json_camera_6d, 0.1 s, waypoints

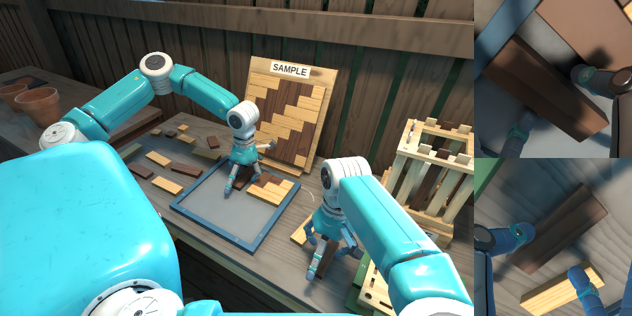R 203 203 616, 4 80 60, -81 -33 49, 43, tips 0 -29 123, 92 0 112, 0 28 123, -96 0 108. L 25 58 855, 4 80 60, 82 32 -48, 44, tips 0 28 124, 95 0 109, 0 -29 124, -95 0 109. Base. Camera 588, -4 -80 -60
{"right": {"position": [0.203, 0.203, 0.616], "rotation": [-0.588, 0.508, -0.629, -0.807, -0.330, 0.489], "gripper": 0.043, "thumb": [0.000, -0.029, 0.123], "index": [0.092, 0.000, 0.112], "middle": [0.000, 0.028, 0.123], "ring": [-0.096, 0.000, 0.108]}, "left": {"position": [0.025, 0.058, 0.855], "rotation": [0.572, -0.513, 0.640, 0.819, 0.318, -0.477], "gripper": 0.044, "thumb": [0.000, 0.028, 0.124], "index": [0.095, 0.000, 0.109], "middle": [0.000, -0.029, 0.124], "ring": [-0.095, 0.000, 0.109]}, "base": [0.000, 0.000, 0.000]}

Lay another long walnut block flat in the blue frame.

{"right": {"position": [0.203, 0.203, 0.616], "rotation": [-0.580, 0.509, -0.636, -0.814, -0.321, 0.485], "gripper": 0.044, "thumb": [0.000, -0.029, 0.124], "index": [0.096, 0.000, 0.108], "middle": [0.000, 0.027, 0.123], "ring": [-0.095, 0.000, 0.109]}, "left": {"position": [0.027, 0.052, 0.847], "rotation": [0.571, -0.515, 0.639, 0.797, 0.163, -0.581], "gripper": 0.044, "thumb": [0.000, 0.028, 0.124], "index": [0.096, 0.000, 0.109], "middle": [0.000, -0.029, 0.123], "ring": [-0.096, 0.000, 0.109]}, "base": [-0.001, 0.000, 0.000]}
